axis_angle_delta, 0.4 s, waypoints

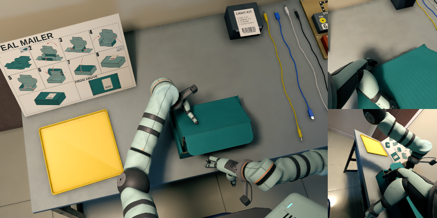R 297 -7 934, -7 8 -99, 78 62 0, 81, tips 13 -11 103, 18 89 104, 3 90 105. L 520 19 886, -61 -47 -63, -71 -1 70, 81, tips 13 31 89, 18 -110 90, 3 -111 91. Base. Camera 106 216 2143, 34 -8 -94, -23 -97 0

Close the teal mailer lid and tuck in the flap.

right position: 1.7 0.1 -0.4; rotation: 0.03 0.07 -1.00 0.5; thumb: 0.0 0.0 0.0; index: 0.0 0.0 0.1; middle: 0.0 0.0 0.0
left position: 0.0 0.0 0.0; rotation: -0.17 -0.98 -0.08 0.2; thumb: -0.1 0.0 0.0; index: 0.0 0.0 0.0; middle: 0.0 0.0 0.0
base: 0.0 0.0 0.0
